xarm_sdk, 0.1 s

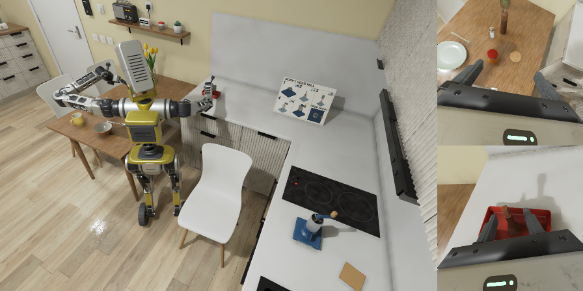R 742 -430 65, 82 -16 -56, -19 -98 0, 55. L 485 288 237, 70 -19 -69, -27 -96 0, 108. Base. Camera -1111 -317 1058, 73 -9 -68, -7 -100 6
right.set_servo_cartesian([741.6, -430.4, 65.2, 179.7, -56.2, -10.8])
right.set_gripper_position(424)
left.set_servo_cartesian([484.6, 287.5, 236.7, 179.9, -46.2, -15.3])
left.set_gripper_position(837)
base.move(0.0, 0.0, 0.0)

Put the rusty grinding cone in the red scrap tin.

right.set_servo_cartesian([732.9, -429.1, 71.4, 179.7, -56.2, -10.7])
left.set_servo_cartesian([484.7, 287.4, 236.8, 179.9, -46.2, -15.3])
